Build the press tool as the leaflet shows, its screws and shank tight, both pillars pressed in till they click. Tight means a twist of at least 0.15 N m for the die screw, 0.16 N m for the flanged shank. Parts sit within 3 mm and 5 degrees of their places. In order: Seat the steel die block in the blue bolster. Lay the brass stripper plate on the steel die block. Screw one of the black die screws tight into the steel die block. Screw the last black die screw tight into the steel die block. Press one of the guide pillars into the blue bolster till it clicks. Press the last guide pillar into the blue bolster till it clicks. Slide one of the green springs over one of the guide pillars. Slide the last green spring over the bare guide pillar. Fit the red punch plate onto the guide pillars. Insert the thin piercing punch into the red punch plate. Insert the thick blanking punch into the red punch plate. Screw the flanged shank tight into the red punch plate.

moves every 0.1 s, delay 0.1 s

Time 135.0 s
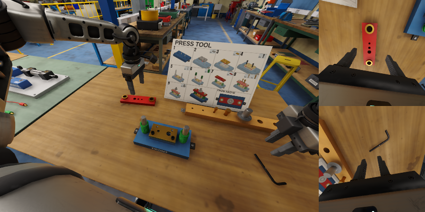C546 R589585280500600500473500404032e629534220 L474583351500600500474500404085e418512308 E519546

L498510503500495500500
L500505501
L500502500
hold
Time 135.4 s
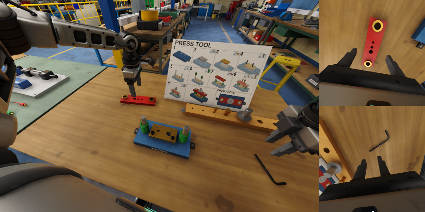C546 R589585280500600500473500404032e629534220 L472587353500600500487500401085e418514309 E519546

L500501499
hold
hold
hold
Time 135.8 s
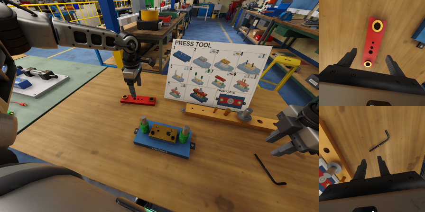C546 R589585280500600500473500404032e629534220 L472588353500600500486500401085e418514309 E519546

L499512500
L499525500
L499535500
L500537500e503520506
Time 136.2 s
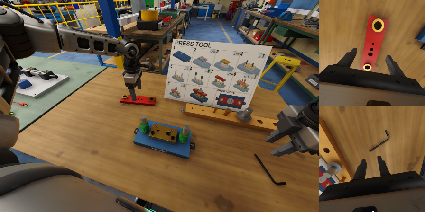C546 R589585280500600500473500404032e629534220 L472597353500600500486500401085e419518311 E519546

L500529500e501518504
L500517500
L500507500
hold
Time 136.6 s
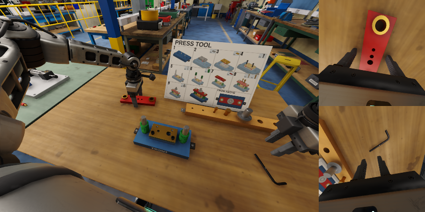C546 R589585280500600500473500404032e629534220 L472605353500600500486500401085e419522312 E519546

hold
L501500500500500500460
L501500500500500500460
L500500500500499500460
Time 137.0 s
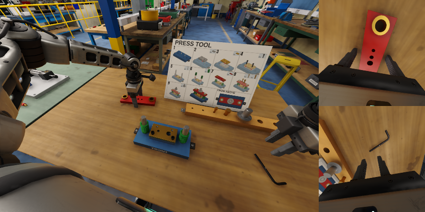C546 R589585280500600500473500404032e629534220 L472605353500600500486500401055e420523312 E519546

L500500500500500500460
L500500500500500500490
L500500500500500500490
L500500500500500500490
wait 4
L501486500500501500500
L503472498500504500500
L516456495501518499500
